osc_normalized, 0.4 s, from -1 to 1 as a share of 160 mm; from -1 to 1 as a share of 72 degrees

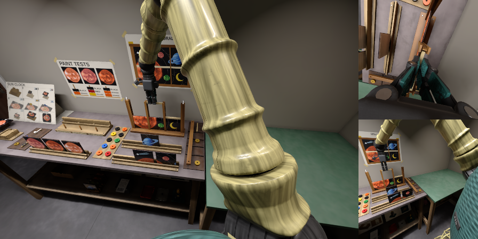R 820 -389 233, 0 -1 -100, 69 -72 0, 6. Base. Head -38 37. Camera 118 -54 662, 63 -49 -60, -62 -79 0

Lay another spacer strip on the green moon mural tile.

[0.000, 0.003, -0.425, 0.000, 0.000, 0.000, 0.99, 0.000, 0.000, 0.000, 0.000, 0.000]
